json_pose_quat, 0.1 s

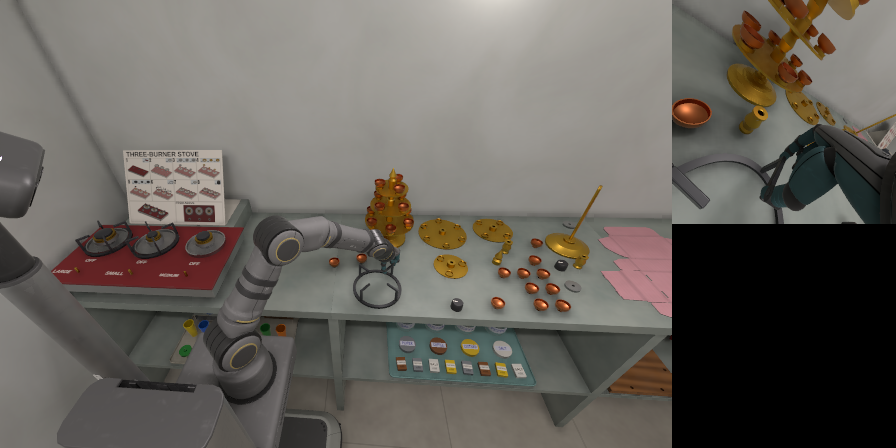R 435 -387 920, 0 0 -100, 75 -67 0, 23, tips 13 14 104, 13 64 105, 6 36 60. Base. Camera -296 -294 1678, 78 9 -61, 8 -100 -4
{"arm": {"position": [0.435, -0.387, 0.920], "rotation": [0.001, 0.913, 0.408, 0.002], "gripper": 0.023, "thumb": [0.013, 0.014, 0.104], "index": [0.013, 0.064, 0.105], "middle": [0.006, 0.036, 0.060]}, "base": [0.000, 0.000, 0.000]}

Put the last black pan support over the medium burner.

{"arm": {"position": [0.436, -0.387, 0.923], "gripper": 0.009, "thumb": [0.017, 0.053, 0.089], "index": [0.019, 0.025, 0.089], "middle": [0.006, 0.036, 0.057]}}
